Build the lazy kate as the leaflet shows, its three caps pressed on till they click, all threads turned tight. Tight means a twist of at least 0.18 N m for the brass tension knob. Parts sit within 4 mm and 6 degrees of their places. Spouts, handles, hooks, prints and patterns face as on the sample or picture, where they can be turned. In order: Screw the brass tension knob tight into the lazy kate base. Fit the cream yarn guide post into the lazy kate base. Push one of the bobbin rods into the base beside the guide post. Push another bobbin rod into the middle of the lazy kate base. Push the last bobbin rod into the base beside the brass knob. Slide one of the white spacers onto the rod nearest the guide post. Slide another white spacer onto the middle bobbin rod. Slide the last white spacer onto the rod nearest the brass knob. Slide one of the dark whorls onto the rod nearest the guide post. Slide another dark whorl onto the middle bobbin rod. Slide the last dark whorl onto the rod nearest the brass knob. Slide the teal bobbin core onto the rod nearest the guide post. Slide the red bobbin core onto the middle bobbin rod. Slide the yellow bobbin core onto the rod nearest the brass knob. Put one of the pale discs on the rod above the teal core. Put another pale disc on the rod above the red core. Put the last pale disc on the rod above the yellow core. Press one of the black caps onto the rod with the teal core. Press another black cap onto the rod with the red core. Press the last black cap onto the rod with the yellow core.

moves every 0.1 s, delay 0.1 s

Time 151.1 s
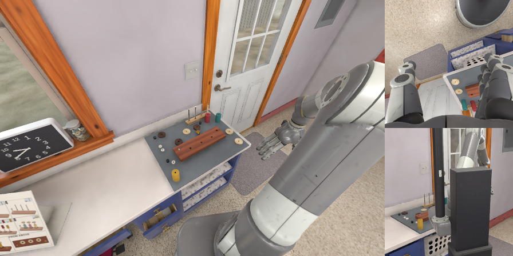C546 R611660365500600500401500487152t500408676i530590678m500590678r470590678e567536295 E493546

hold
E510500
E535500
E568500
E596500
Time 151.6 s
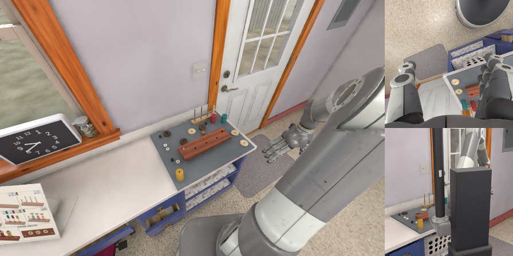C546 R627660350500600500400500499152t500408676i530590678m500590678r470590678e575536286 E500546

E609500
E602500
E576500
hold
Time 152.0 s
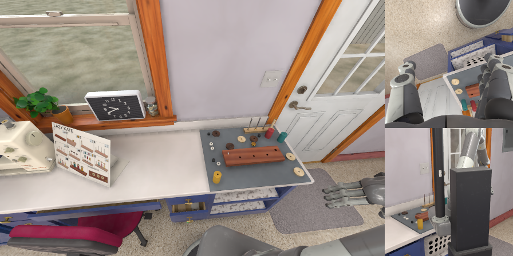C546 R667660281500600500410500544152t500408676i530590678m500590678r470590678e592536247 E526546

hold
hold
hold
hold
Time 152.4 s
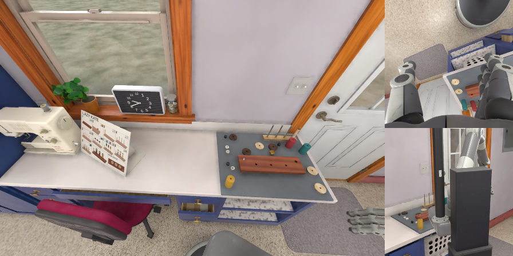C546 R669660274500600500412500548152t500408676i530590678m500590678r470590678e593536244 E529546

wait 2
B500500498
B500500490
B500500477
B500500465
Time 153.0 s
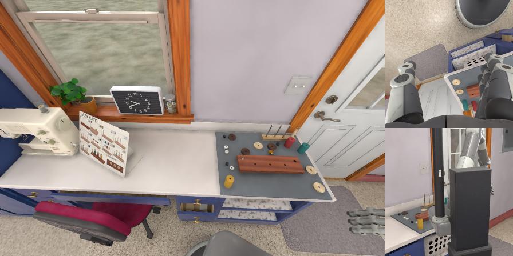C546 R669660274500600500412500548152t500408676i530590678m500590678r470590678e593536244 E529546

R501500498 B500500454
B500500444
B500500437
B500500431
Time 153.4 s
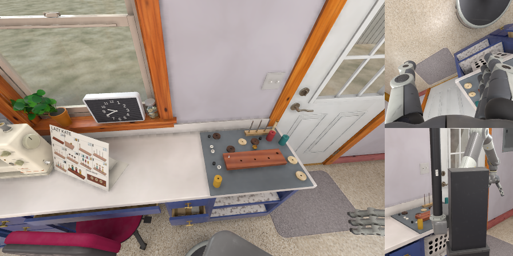C546 R669660274500600500412500548152t500408676i530590678m500590678r470590678e593536244 E529546

B500500427
B500500425
R500500499 B500500425
B500500428
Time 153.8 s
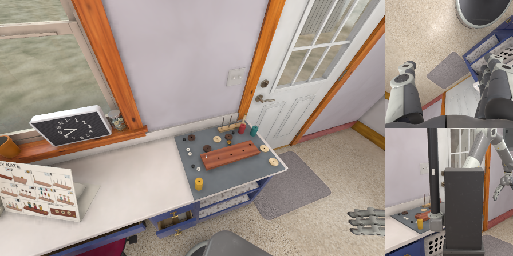C546 R669660274500600500412500548152t500408676i530590678m500590678r470590678e593536244 E529546

B500500432
B500500439
B500500446
R499500501 B500500456
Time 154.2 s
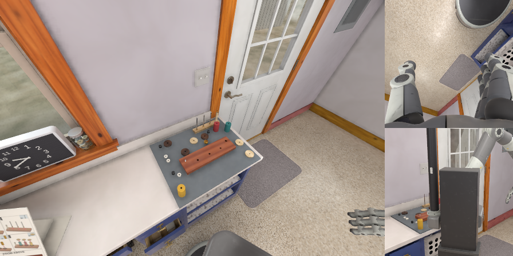C546 R669660274500600500412500548152t500408676i530590678m500590678r470590678e593536244 E529546

B500500467
B500500479
R500499501 B500500491
R500499502 B506500499
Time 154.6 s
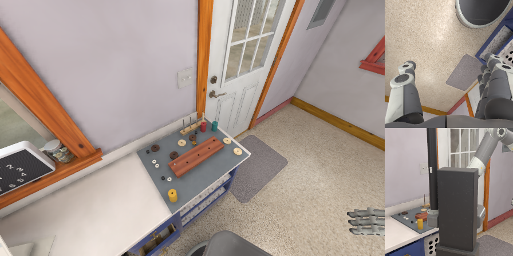C546 R669660274500600500412500548152t500408676i530590678m500590678r470590678e593536244 E529546

B517500501
B530500501
R501502502 B541500500
B550500500
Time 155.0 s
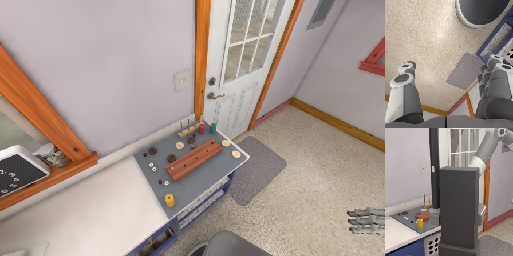C546 R669660275500600500412500547152t500408676i530590678m500590678r470590678e592536242 E529546

B557500500
B561500500
B562500499
B561500499
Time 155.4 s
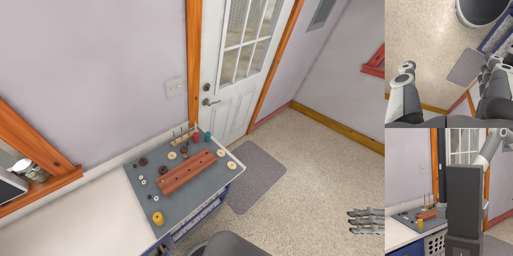C546 R669660274500600500412500547152t500408676i530590678m500590678r470590678e591536241 E529546

B556500500
B549500500
B540500500
B528500500
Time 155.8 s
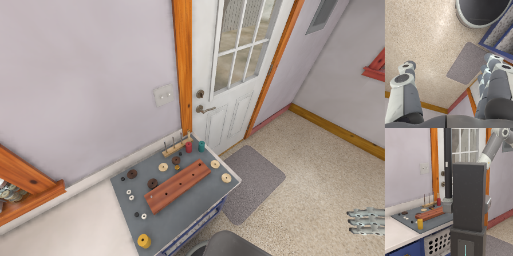C546 R669660274500600500412500547152t500408676i530590678m500590678r470590678e593536243 E529546

B515500500
B505500502
B500500508
B499500518
